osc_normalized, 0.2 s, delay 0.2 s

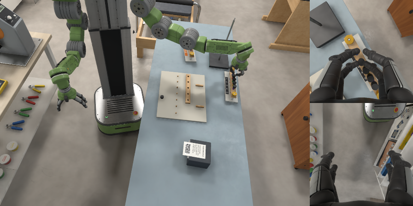R 423 -263 62, 0 0 -100, 0 100 0, 126, tips 18 -74 147, 18 74 147, -18 74 147, -18 -74 147. L 351 765 115, -22 26 -94, 77 64 0, 5, tips 18 10 147, 18 -11 147, -18 -13 146, -18 13 146. Base. Camera 1224 15 1143, -56 15 -82, 19 98 5

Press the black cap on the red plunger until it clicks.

[0.000, 0.000, 0.000, 0.000, 0.000, 0.000, -1.00, 0.000, 0.000, 0.000, 0.000, 0.000, 0.000, 0.000, 0.000, 0.000, 0.000, 0.000, 0.000, 0.000, 0.000, 0.000, 0.000, 0.000, 0.000, 1.00, 0.000, -0.009, 0.001, 0.000, 0.017, 0.001, 0.000, 0.018, 0.001, 0.000, -0.018, 0.001, 0.000, 0.000, 0.000]
